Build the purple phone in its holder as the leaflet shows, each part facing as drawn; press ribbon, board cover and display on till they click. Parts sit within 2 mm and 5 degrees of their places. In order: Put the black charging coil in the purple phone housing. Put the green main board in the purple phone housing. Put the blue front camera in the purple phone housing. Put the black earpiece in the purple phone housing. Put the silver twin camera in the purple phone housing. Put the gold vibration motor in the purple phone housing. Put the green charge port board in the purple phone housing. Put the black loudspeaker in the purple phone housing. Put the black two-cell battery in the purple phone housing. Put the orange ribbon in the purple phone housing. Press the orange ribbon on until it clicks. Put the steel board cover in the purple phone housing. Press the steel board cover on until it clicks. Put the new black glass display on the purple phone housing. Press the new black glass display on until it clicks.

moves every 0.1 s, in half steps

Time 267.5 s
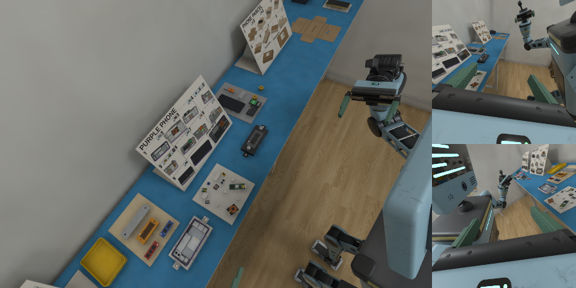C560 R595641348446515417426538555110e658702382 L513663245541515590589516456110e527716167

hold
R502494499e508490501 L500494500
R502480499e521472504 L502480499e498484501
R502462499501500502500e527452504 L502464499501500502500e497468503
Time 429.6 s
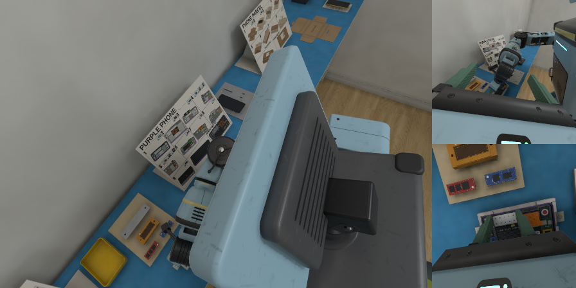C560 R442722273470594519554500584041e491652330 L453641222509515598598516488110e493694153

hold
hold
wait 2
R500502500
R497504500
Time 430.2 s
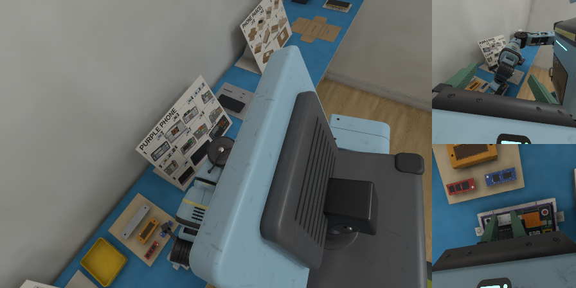C560 R442722273470594519554500584027e491652330 L453641222509515598598516488110e493694153

R497506500
R498508501
R500506500
hold
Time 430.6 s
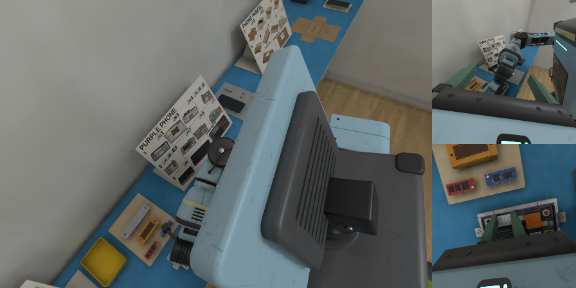C560 R442723273470593519554500584027e491652330 L453641222509515598598516488110e493694153

hold
hold
R498512501
R498516501
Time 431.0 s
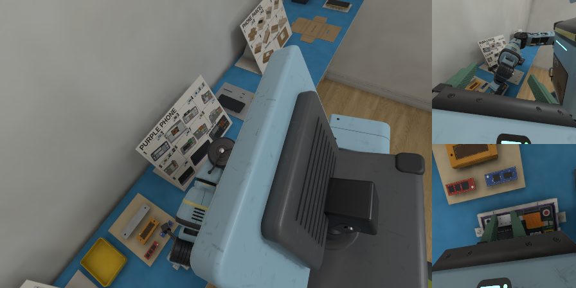C560 R442723273470593519554500584027e491652330 L453641222509515598598516488110e493694153

R497522503
R497526503
hold
hold
R498514501
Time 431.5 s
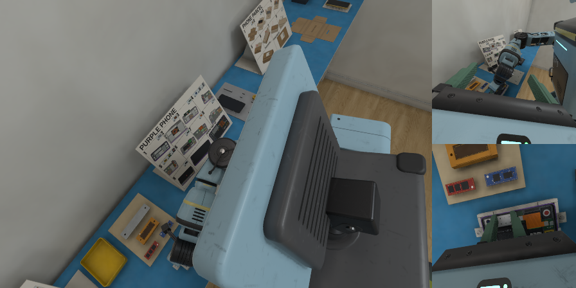C560 R442723273470593519554500584027e491653329 L453641222509515598598516488110e493694153

R498506501
R500506500500500500500
hold
hold
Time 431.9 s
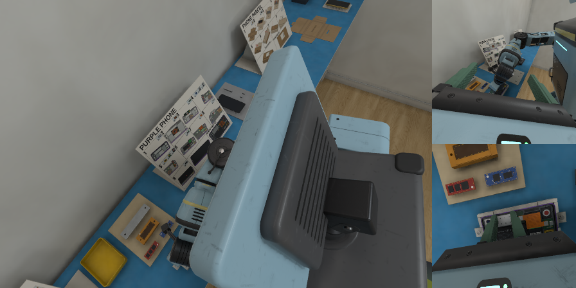C560 R442723273470593519554500584027e491652329 L453641222509515598598516488110e493694153

hold
R500496500
R500486500e497484500
R498474501
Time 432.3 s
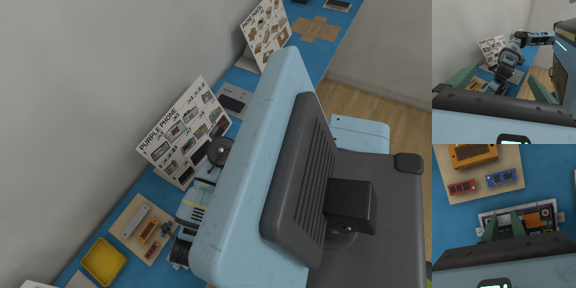C560 R442722273470593519554500584027e491651330 L453641222509515598598516488110e493694153

R501468502
R501476502
R502488499
hold
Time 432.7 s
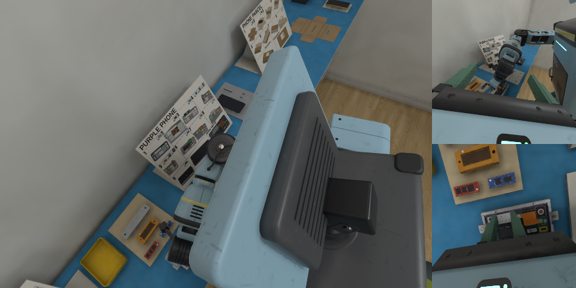C560 R442717273470593519554500584027e491648330 L453641222509515598598516488110e493694153

hold
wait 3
R500484500500500500540
R501468504500500500540
R514458530500500500540
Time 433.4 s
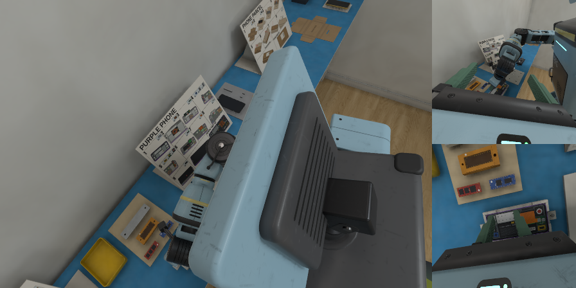C560 R442715273470593519554500584040e491646331 L453641222509515598598516488110e493694153

R531458557500500500536
R541464580
R547476593
R550482596
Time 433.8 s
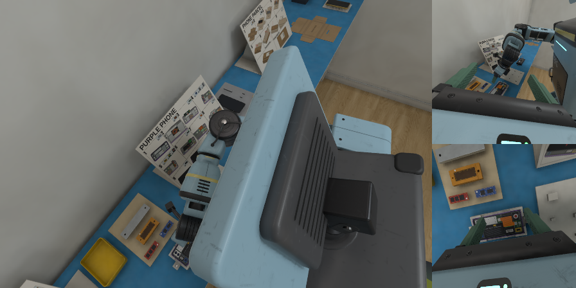C560 R449706286469593519554501584083e494640349 L453641222509515598598516488110e493694153

R550484596
R550484596e544478593
R552486597502500499500e551478592
R554488595e559482589
